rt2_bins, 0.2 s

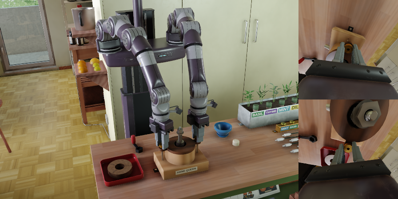R 557 -65 130, 0 0 -100, 89 46 0, 26. L 555 97 130, -1 0 -100, 99 14 -1, 26. Base. Camera 1555 -348 807, -89 21 -41, 25 97 -5

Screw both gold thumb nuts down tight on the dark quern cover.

0 128 128 128 128 127 89 212 128 128 128 128 128 90 212 128 128 128
